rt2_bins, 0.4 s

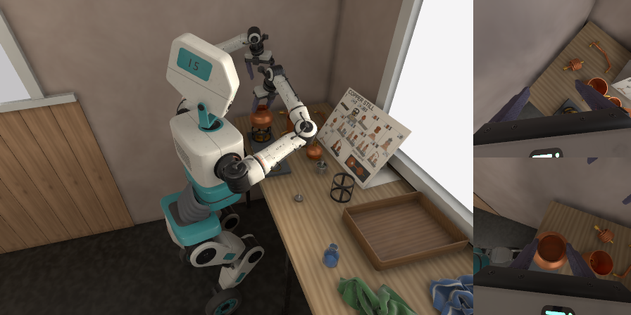R 414 163 201, 3 49 -87, 100 -8 -1, 71. L 531 317 272, 29 15 -95, 53 -85 3, 119. Base. Camera -289 -911 914, 35 70 -62, 87 -50 -6

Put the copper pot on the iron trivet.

0 128 129 113 128 128 128 134 128 128 128 128 128 128 17 128 128 128
